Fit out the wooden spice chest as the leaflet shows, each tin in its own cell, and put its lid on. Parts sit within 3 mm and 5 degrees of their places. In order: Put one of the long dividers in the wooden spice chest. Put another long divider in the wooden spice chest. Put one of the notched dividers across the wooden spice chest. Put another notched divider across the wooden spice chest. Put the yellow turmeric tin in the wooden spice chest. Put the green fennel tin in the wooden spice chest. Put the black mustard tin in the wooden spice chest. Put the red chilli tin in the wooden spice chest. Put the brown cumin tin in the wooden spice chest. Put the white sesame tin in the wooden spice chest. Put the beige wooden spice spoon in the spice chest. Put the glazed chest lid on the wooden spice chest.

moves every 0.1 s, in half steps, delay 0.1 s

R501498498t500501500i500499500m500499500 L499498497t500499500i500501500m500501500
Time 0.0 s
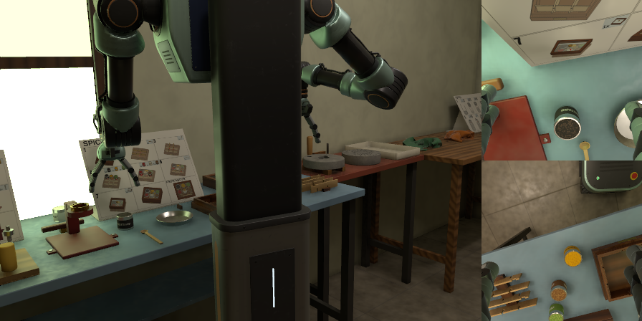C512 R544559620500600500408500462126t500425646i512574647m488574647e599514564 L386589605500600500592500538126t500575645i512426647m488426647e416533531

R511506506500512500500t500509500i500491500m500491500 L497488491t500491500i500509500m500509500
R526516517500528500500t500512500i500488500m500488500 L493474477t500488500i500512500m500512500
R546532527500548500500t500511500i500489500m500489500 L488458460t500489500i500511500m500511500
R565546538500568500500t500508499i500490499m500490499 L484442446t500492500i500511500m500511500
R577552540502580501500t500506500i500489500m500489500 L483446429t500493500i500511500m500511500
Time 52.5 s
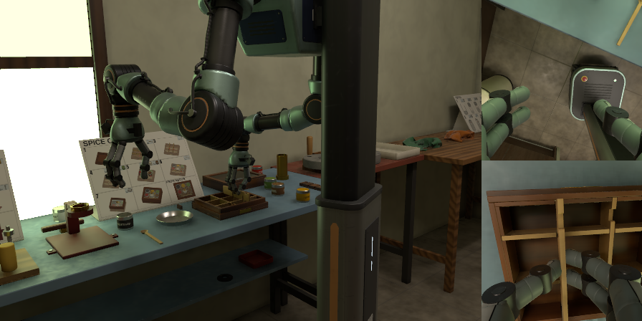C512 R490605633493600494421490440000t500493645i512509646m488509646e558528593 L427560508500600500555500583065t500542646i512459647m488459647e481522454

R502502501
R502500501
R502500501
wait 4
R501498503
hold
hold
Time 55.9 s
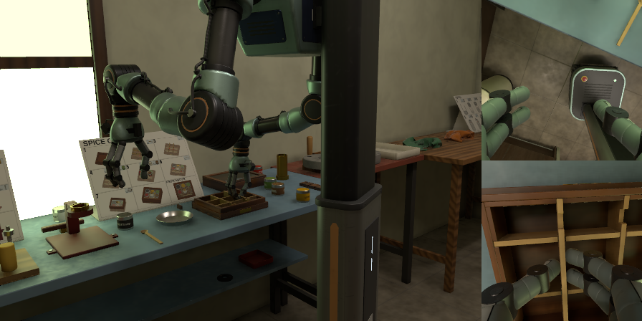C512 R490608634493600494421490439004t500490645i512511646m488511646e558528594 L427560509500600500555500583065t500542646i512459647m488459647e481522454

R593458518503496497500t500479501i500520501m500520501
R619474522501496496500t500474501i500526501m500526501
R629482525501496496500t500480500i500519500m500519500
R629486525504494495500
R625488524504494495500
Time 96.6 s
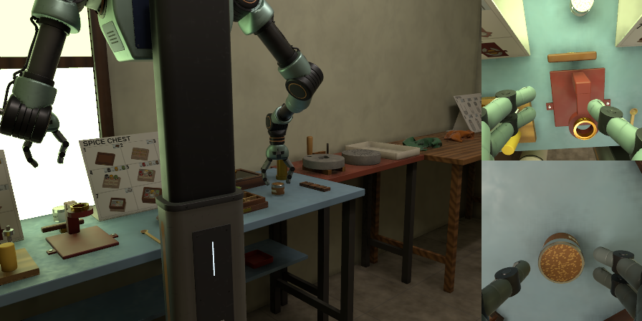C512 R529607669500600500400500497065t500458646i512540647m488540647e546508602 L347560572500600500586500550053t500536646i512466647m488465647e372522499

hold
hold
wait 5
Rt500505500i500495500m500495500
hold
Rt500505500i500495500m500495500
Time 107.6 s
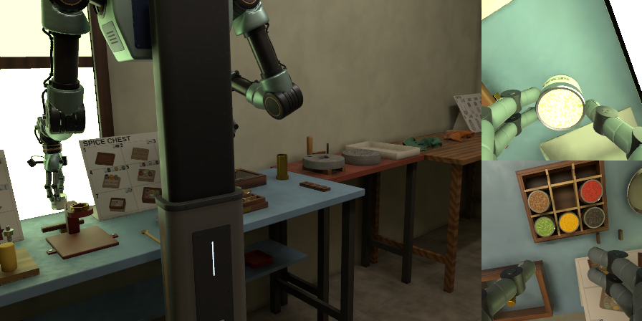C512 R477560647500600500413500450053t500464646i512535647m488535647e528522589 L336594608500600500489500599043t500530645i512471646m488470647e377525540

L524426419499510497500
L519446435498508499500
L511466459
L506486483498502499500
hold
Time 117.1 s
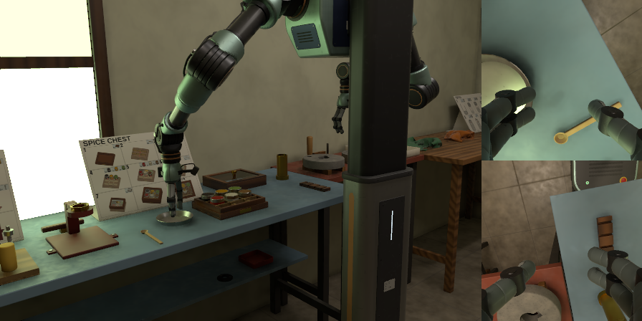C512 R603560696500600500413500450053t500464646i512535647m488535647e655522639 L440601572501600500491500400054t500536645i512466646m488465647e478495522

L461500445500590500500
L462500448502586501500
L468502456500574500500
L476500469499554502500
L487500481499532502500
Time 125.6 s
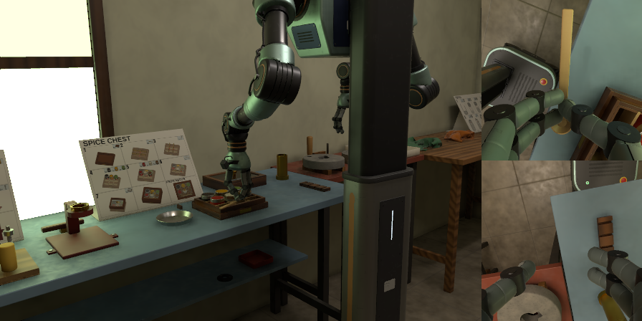C512 R603560696500600500413500450053t500464646i512535647m488535647e654522639 L490596584499600500419499558000t500505644i512494645m488494645e517506516

L500498500500502500500 B493494481
B487490464
B483487454
B484486456
B488490468
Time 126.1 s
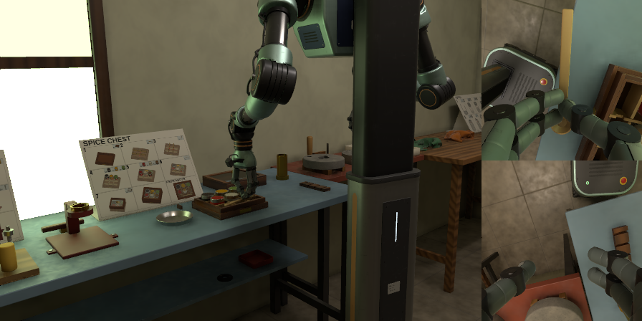C512 R622560690500600500408500460053t500464646i512535647m488535647e665522629 L497596592499600500426500568000t500505644i512494645m488494645e516506520

B496496484
B509500485
B525502472
B536501458
B537500454
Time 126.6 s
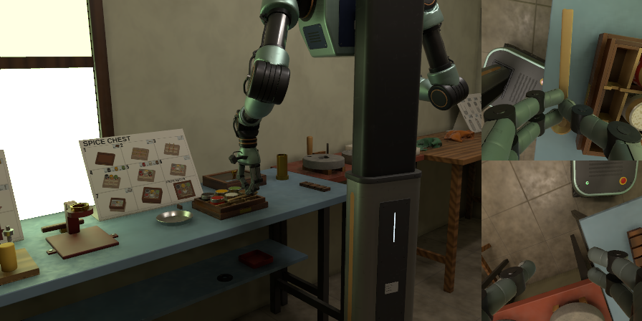C512 R632559689500600501405500469053t500464646i512535647m488535647e670522624 L498596604499600501433499575000t500505644i512494645m488494645e512506530

B530500462
B517500478
hold
hold
hold
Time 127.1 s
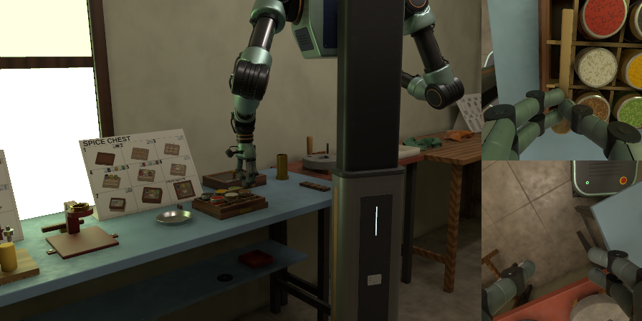C512 R638560698500600500402500478053t500464646i512535647m488535647e671522626 L497596624499600499440500580000t500505644i512494645m488494645e502506551

hold
hold
hold
hold
hold
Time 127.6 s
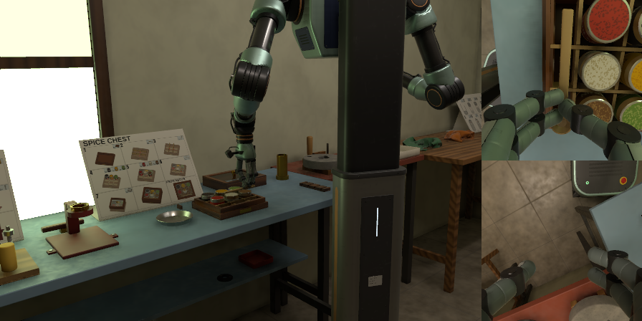C512 R638560697500600500402500478053t500464646i512535647m488535647e670522626 L497596624499600500440500580000t500505644i512494645m488494645e502506551

hold
hold
L500502500
L499508502
L499510502
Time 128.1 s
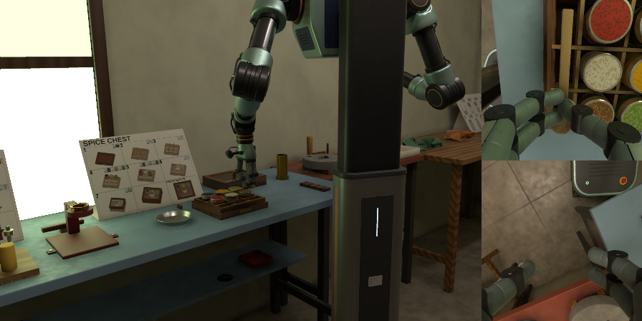C512 R638560696500600500402500478053t500464646i512535647m488535647e670522626 L497597623499600500440499580000t500505644i512494645m488494645e502506551

L500510500
L501510498
L501510498
L503510499
L500510500
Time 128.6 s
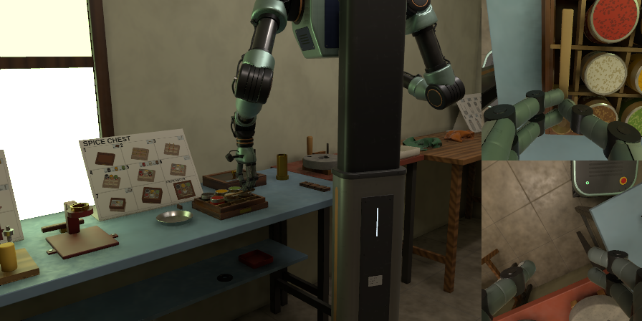C512 R638560696500600500402500478053t500464646i512535647m488535647e670522626 L497600623499600500440500580000t500505644i512494645m488494645e504508552

L500510500
L501510498
L501512498
L501512498
L503510499
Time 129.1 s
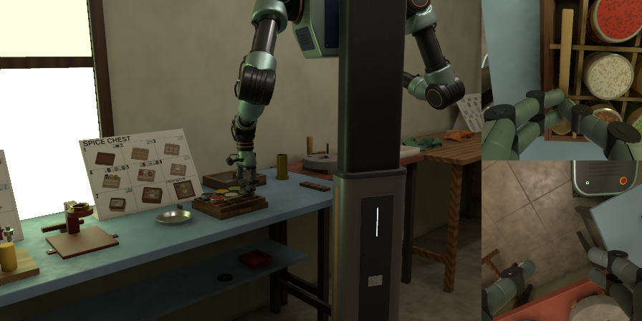C512 R638560696500600500402500478053t500464646i512535647m488535647e670522626 L497603623499600500440500580000t500505644i512494645m488494645e506509553

L502508501
L500510500
L500510500
L500510500
L501510498
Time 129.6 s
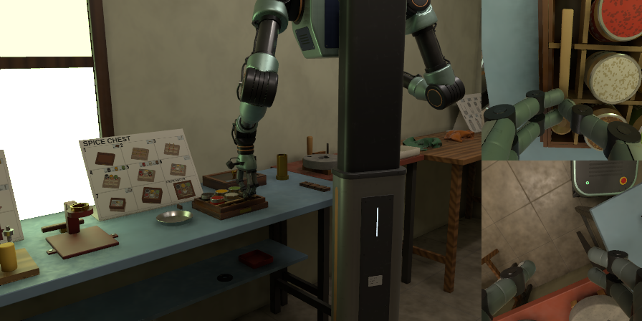C512 R638560696500600500402500478053t500464646i512535647m488535647e670522626 L497606623499600500440499580000t500505644i512494645m488494645e508510554

L501510498
L501510498
hold
hold
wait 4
L500500500
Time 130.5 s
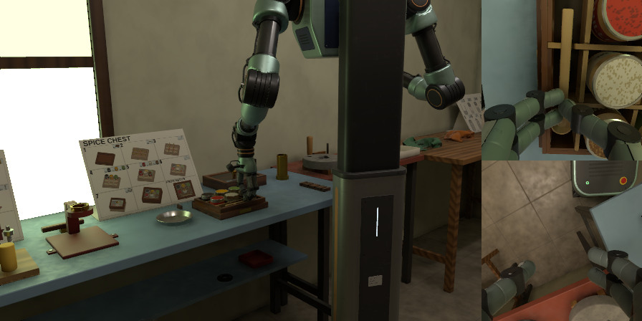C512 R638560697500600500402500478053t500464646i512535647m488535647e670522626 L497608623499600500440500580000t500505644i512494645m488494645e509511555

hold
L500498500t500495497i500503499m500504498
Lt500504499i500495500m500496500
L500496500t500515501i500486501m500486501
Lt500520502i500481502m500481502
L499486502500498500500t500517503
L498464506498496499500t500513502i500488502m500486502
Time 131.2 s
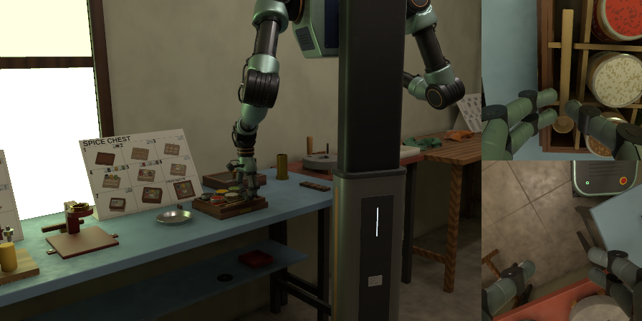C512 R638560696500600500402500478053t500464646i512535647m488535647e670522626 L497608623499600500440499580013t500516644i512484645m488486645e509511555

L498450527500486500500t500505500i500495500m500494500
L495458568500464500500t500501500i500499500m500498500
L489472604500446500500m500501500
L488480620500438500500
L489482625500436500500
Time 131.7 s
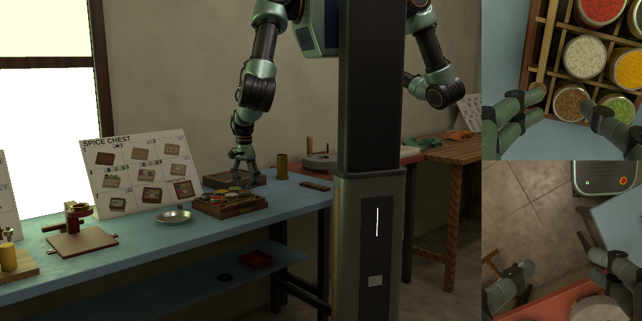C512 R638560696500600501402500478053t500464646i512535647m488535647e670522626 L496598636499600500422500563035t500527646i512474647m488474647e506516562

L488482620500436500500
L488482620500436500500
L486482620500436500500
L488482622502436501500
L488482620502436501500
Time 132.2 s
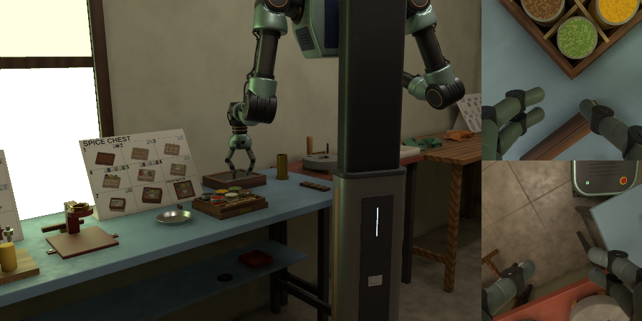C512 R638560697500600500402500478053t500464646i512535647m488535647e670522626 L492594670500600499400500508034t500527646i512475647m488475647e509527594

L489482616500438500500
L488482616500438500500
L490482608502442501500
L490486581502456501500
L495490555502470501500
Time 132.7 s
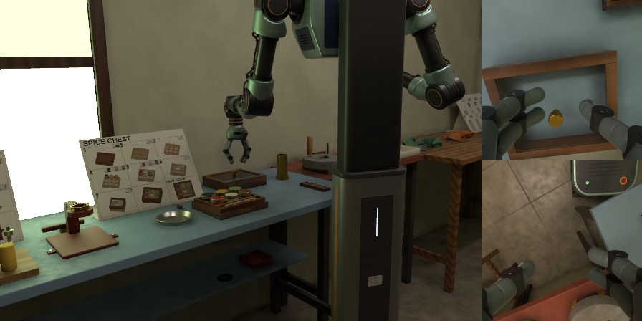C512 R638560697500600500402500478053t500464646i512535647m488535647e670522626 L489590702500600499413500451034t500527646i512475647m488475647e509524626

L497494522
hold
hold
hold
L490522505
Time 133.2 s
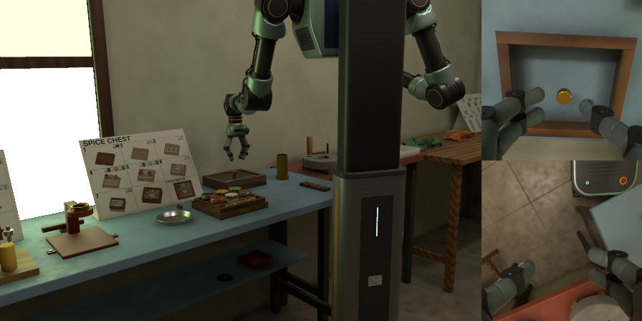C512 R638560697500600500402500478053t500464646i512535647m488535647e670522626 L488589710500600499420500440034t500526646i512475647m488475647e509521634

L483544513500498500500
L483550513
L487550508
L493544502
L499536497
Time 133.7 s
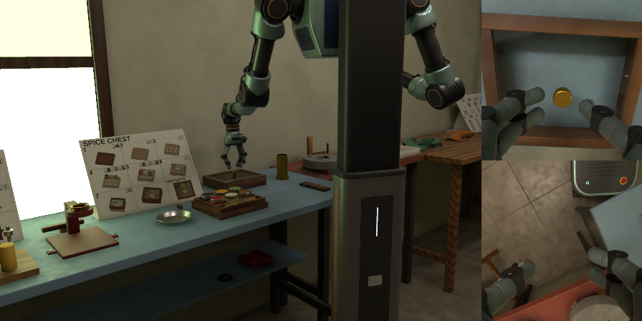C512 R638560697500600500402500478053t500464646i512535647m488535647e670522626 L485599713500600499420500439034t500526646i512475647m488475647e506518640

L501520498
hold
hold
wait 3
L499496497
hold
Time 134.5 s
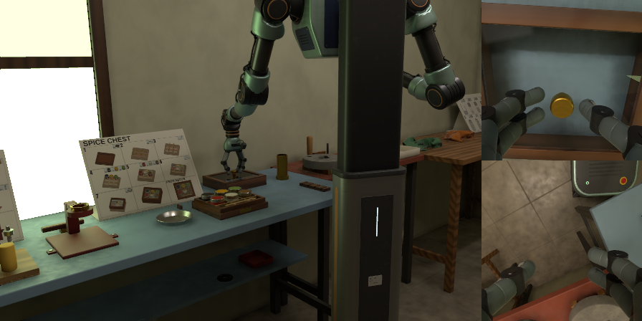C512 R638560697500600500402500478053t500464646i512535647m488535647e670522626 L485604713500600499420500439034t500526646i512475647m488475647e506517642

hold
hold
Lt500494500i500505500m500506500
hold
Lt500494500i500505500m500506500
Lt500494500i500505500m500506500
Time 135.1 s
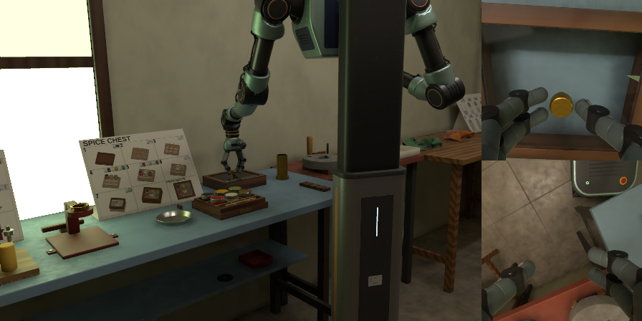C512 R638560697500600500402500478053t500464646i512535647m488535647e670522626 L485604713500600499420500439025t500522646i512479647m488479647e506517642

Lt500494500i500505500m500506500
Lt500494500i500505500m500506500
Lt500500499i500505500m500506500
Lt500498499i500501499m500501499
Lt500485494i500510496m500510496
Lt500472487i500519492m500518491
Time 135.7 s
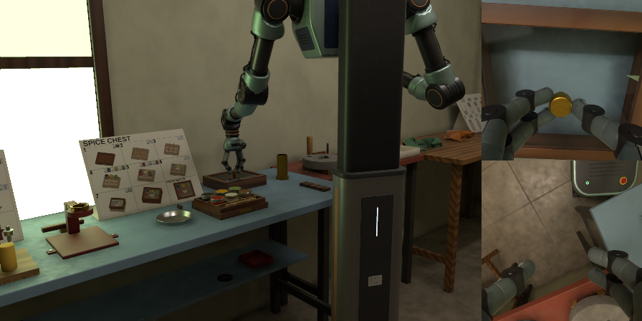C512 R638560697500600500402500478053t500464646i512535647m488535647e670522626 L485604713500600500420500439016t500518646i512484647m488486647e506517642

Lt500466479i500526488m500525487
Lt500468480
L501484496i500527487
L501458498t500469481
L503434490
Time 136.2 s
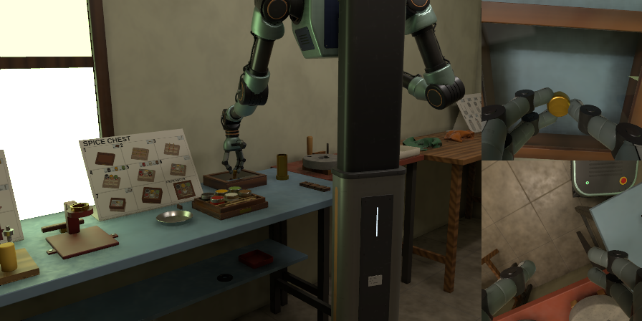C512 R638560697500600500402500478053t500464646i512535647m488535647e670522626 L485603713500600499420500439010t500513645i512484646m488488646e506517641

L509412473
L515418442
L522440413
L524460392
L518464386
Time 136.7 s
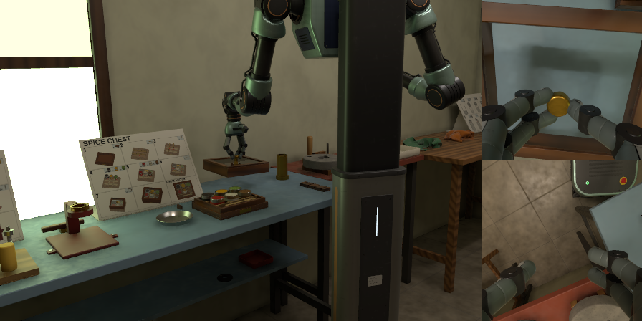C512 R638560697500600500402500478053t500464646i512535647m488535647e670522626 L488585702500600500420500439010t500513644i512483647m488489645e508525624

L512468386t500470482i500529486m500523489
L505474386
L499488386
L493508386
L487520384
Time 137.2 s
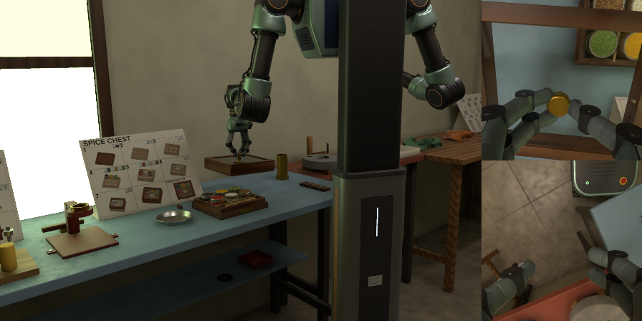C512 R638560697500600500402500478053t500464646i512535647m488535647e670522626 L491578671500600500420500439010t500513644i512483647m488489646e503526593

L483524385
L477522389
L470522391
L473522409
L481526437
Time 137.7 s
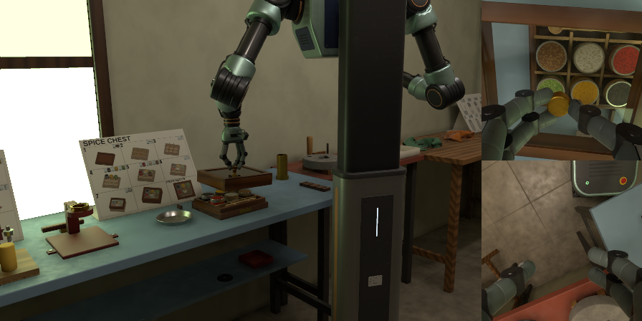C512 R638560696500600500402500478053t500464646i512535647m488535647e670522627 L485585641500600500420500440010t500513644i512483647m488489646e485508564

L488520465
L496508486
hold
hold
hold
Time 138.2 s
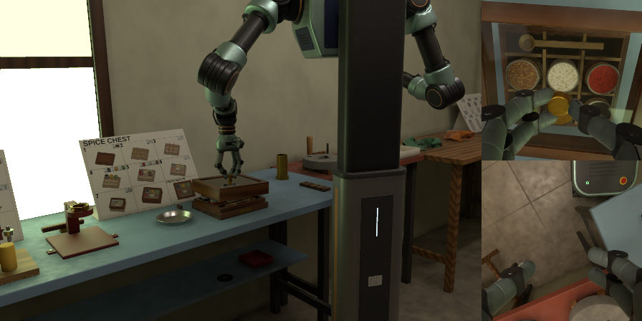C512 R638560697500600500402500478053t500464646i512535647m488535647e670522627 L482589632500600500420500439010t500513644i512483647m488489646e480501558

hold
hold
L498500499
L498506499501498498500i500529484m500522489
L498508499503498497500
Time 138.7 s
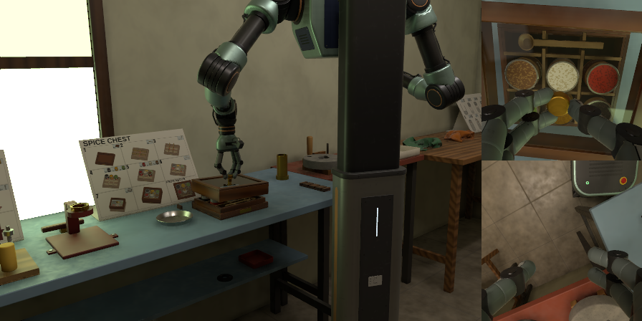C512 R638560696500600500402500478053t500464646i512535647m488535647e670522626 L482590632500600500420500439010t500513644i512483647m488489646e480501559

L498508499503498497500
L497508497501498496500
L499508497501498496500
L499508497501498498500
L500508500
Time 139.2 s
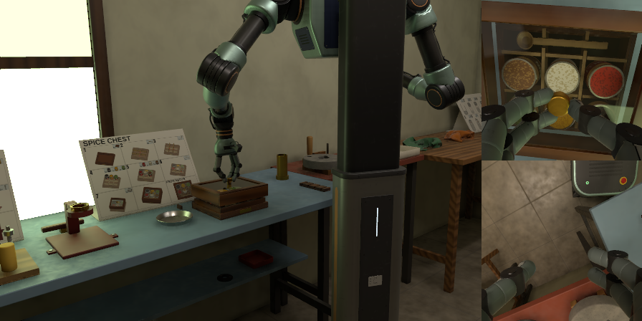C512 R638560696500600500402500478053t500464646i512535647m488535647e670522626 L481593632504600501422504438010t500513644i512484646m488489646e480501559

L500508500
L501508498
L501508498
L503508499
L502508501
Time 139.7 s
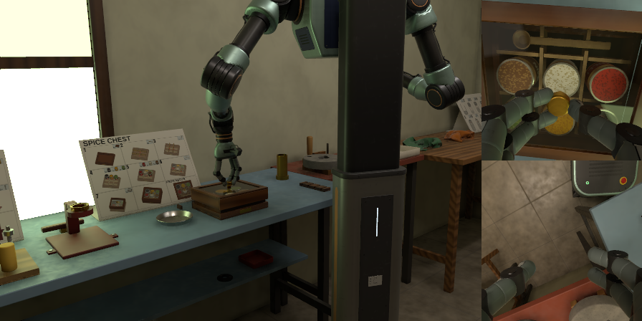C512 R638560697500600500402500478053t500464646i512535647m488535647e670522626 L481596631504600501422504437010t500513644i512484646m488489646e482503559

L500508500
L501508498
L503508499
L503504499
L501496498
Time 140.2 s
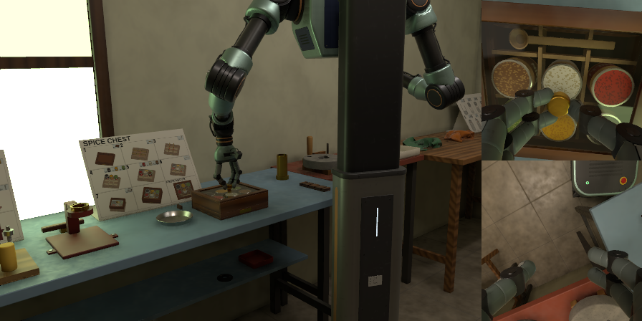C512 R638560696500600500402500478053t500464646i512535647m488535647e670522626 L481599632504600501422504438010t500513644i512484646m488489645e485505560

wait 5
Lt500474486i500526487m500519491
Lt500489495i500511496m500508497
Lt500501500i500499500m500499500
L501490498t500502500i500498500m500498500
L501472498t500502500i500497500m500497500
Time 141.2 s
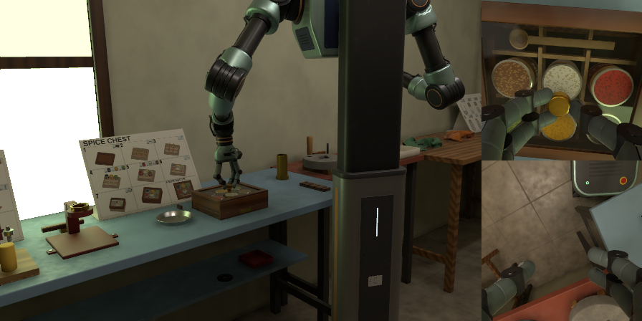C512 R638560697500600500402500478053t500464646i512535647m488535647e670522626 L481599632504600501422504437012t500515645i512483646m488488646e485505560

L501454498t500503500i500497500m500496500
L500440500t500510500i500490500m500488500
L498432499t500514500i500489500m500485500
L501436498i500492500m500487501
L503452499501500498500
